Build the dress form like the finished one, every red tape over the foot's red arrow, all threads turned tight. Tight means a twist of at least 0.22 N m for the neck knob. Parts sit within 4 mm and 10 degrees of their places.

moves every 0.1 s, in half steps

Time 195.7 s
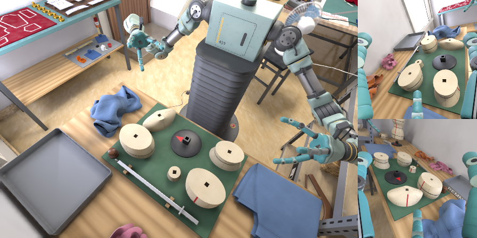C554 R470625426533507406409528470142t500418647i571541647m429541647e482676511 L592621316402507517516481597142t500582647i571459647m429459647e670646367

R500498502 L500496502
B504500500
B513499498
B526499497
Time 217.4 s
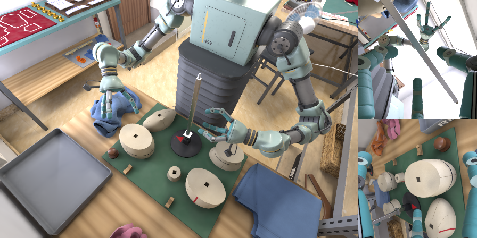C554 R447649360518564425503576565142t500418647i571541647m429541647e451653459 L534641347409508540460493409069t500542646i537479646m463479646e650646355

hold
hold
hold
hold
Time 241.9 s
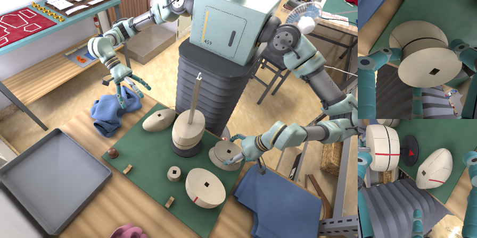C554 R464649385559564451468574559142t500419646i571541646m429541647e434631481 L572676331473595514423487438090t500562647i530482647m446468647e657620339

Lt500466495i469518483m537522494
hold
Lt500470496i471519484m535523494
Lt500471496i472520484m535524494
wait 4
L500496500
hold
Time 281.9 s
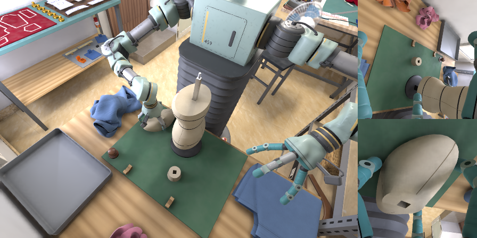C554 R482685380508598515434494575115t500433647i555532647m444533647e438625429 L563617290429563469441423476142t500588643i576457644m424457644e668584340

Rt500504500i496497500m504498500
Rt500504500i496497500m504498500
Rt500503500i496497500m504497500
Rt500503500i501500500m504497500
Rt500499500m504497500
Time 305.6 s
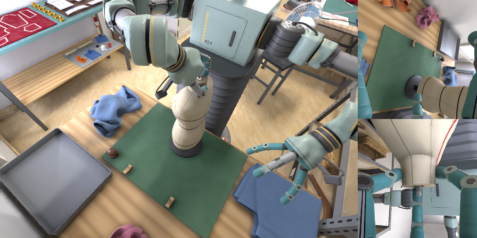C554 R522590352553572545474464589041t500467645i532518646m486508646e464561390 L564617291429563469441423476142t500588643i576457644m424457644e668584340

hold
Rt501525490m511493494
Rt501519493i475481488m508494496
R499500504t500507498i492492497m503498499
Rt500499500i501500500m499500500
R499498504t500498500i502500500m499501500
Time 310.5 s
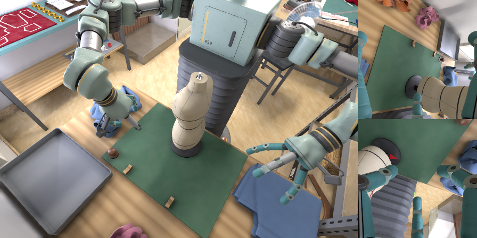C554 R465632340520596518428502570070t500457647i537521647m463521647e448571400 L563617290429563469441423476142t500588643i576457644m424457644e668584340

R423616493473464516500
R425614494475464517500
R425612494477464517500
R431604495481468518500
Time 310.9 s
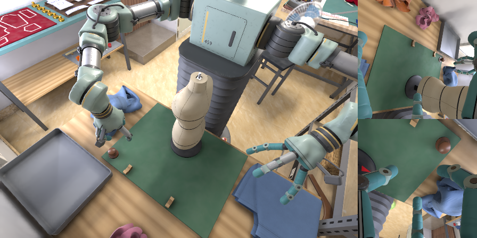C554 R452651338509599508416504554070t500457647i537522647m463521647e443581403 L563617290429563469441423476142t500588643i576457644m424457644e668584340

R435594496484472517500
R443580496488478514500
R451566498492484508500
R459552498
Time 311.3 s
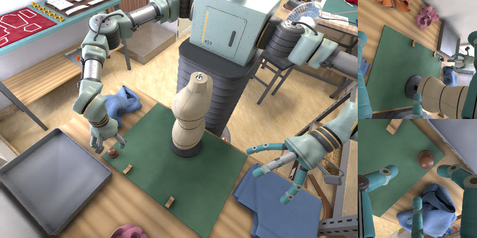C554 R443665336501600501409501541070t500457647i537522647m463521647e442589405 L563617290429563469441423476142t500588643i576457644m424457644e668584340

R469540501497496503500
R481524501
hold
R497502503
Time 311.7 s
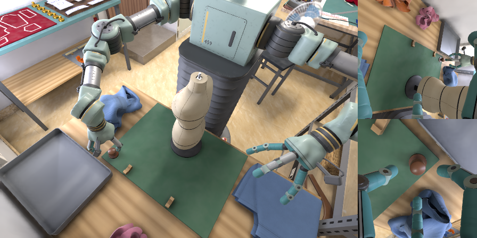C554 R439670336500600500408500540070t500457647i537522647m463521647e443593405 L563617290429563469441423476142t500588643i576457644m424457644e668584340

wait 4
R500496502
R500496500
hold
hold
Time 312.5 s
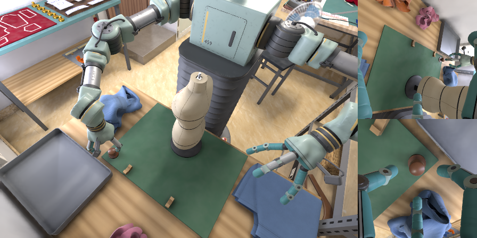C554 R438670336500600500408500540070t500457647i537522647m463521647e443593404 L563617290429563469441423476142t500588643i576457644m424457644e668584340

hold
hold
R499518504t500505500i495497500m504497500
R500538502
R501556502t500505500i495497500m505497500
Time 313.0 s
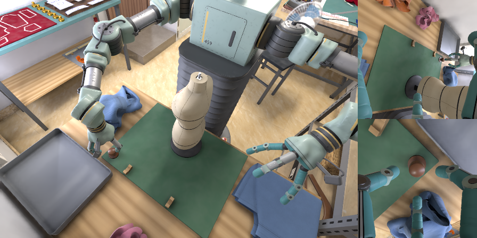C554 R438672336500600500408500540063t500461647i534520647m465520647e444595404 L563617291429563469441423476142t500588643i576457644m424457644e668584340

R501560504t500506500i495497500m505498500
R501550504t500506500i495497500m505498500
R501540504t500506500i495497500m505497500
Rt500506500i495497500m505497500
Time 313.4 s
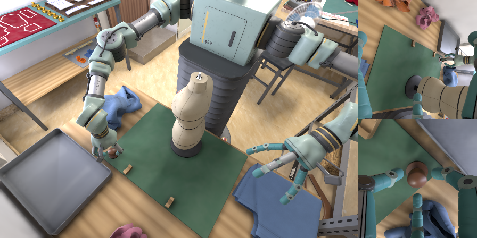C554 R438681335500600500408500540050t500468647i528516647m471517647e446600403 L563617290429564469441423476142t500588643i576457644m424457644e668584340

R501512504t500506500i495497500m505497500
Rt500506500i495497500m505497500
Rt500506500i495497500m505497500
Rt500506500i495497500m505497500
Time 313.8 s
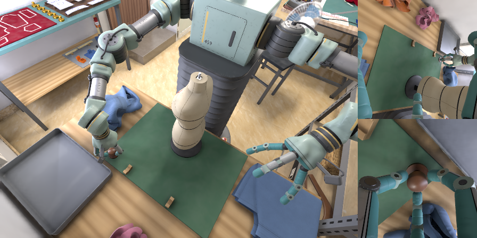C554 R438683336500600500408500540036t500475647i522513647m477513647e446601402 L563617291429563469441423476142t500588643i576457644m424457644e668584340

Rt500506500i495497500m505497500
R499496504t500501500i499499500m505497500
Rt500502499i497498499m502499499
Rt500515493i482489490m517490491
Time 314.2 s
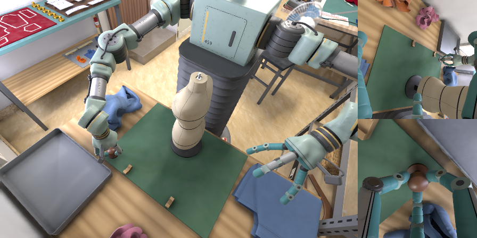C554 R438683336500600500408500540031t500477647i521512648m480511647e446601402 L563617291429563469441423476142t500588643i576457644m424457644e668584340

Rt500526486i468482479m529483480
hold
Ri470482480
hold
hold
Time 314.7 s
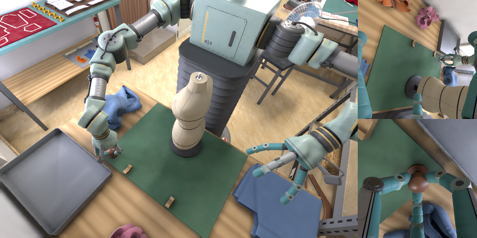C554 R438683336500600500408500540027t500480646i519512647m481511646e446601402 L563617290429563469441423476142t500588643i576457644m424457644e668584340

R501482502
R503466503498498500500
R513442505498496500500e485474509
R527426509500492500500
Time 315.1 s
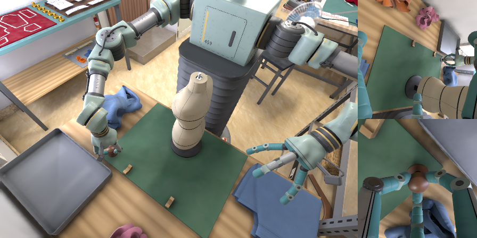C554 R439678336500600500408500539027t500480646i519512647m481511646e445599403 L563617290429563469441423476142t500588643i576457644m424457644e668584340

R544406513500484500500
R556392514500474500500
R566382516500464500500
R570378517500458498500t500525486i469480478m530483479
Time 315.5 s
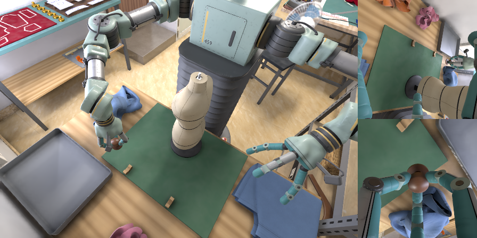C554 R448661337500600499403500525027t500480646i519512647m481511646e441589406 L563617291429563469441423476142t500588643i576457644m424457644e668584341

R570376517500452498500t500524487i470481479m529484480
R568374517500450498500t500523488i471481480m528485482
R566372518500450500500t500525487i469481478m529483480
R564370518500450500500t500524487i470481479m529484481
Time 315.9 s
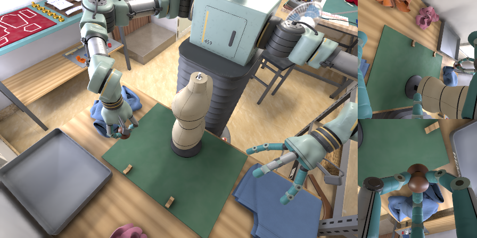C554 R458644339500600499400500502027t500480646i519511647m482511646e440575408 L563617290429563469441423476142t500588643i576457644m424457644e668584340

R562370517500450500500t500523488i470482480m528484482
R560370515500450500500
R558368514502450500500
R558368516502450499500
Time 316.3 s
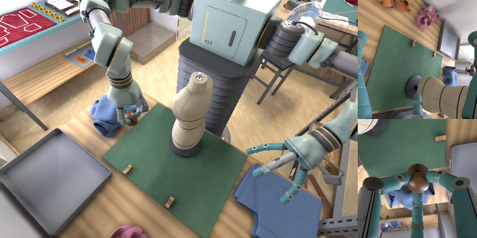C554 R468621341500600499404500471027t500480646i519511647m482511646e443561408 L563617291429563469441423476142t500588643i576457644m424457644e668584340

R558368516500450498500
R556368516500450498500
R556368516500450500500
R556368516500450500500
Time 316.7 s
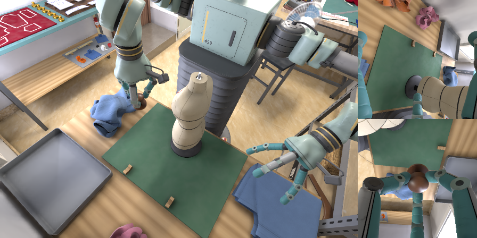C554 R477601343500600500416500446027t500480646i519511647m482511646e449547409 L563617290429563469441423476142t500588643i576457644m424457644e668584340

R560368517500450500500
R564370516500450500500
R570374517500450500500
R578380519500450500500
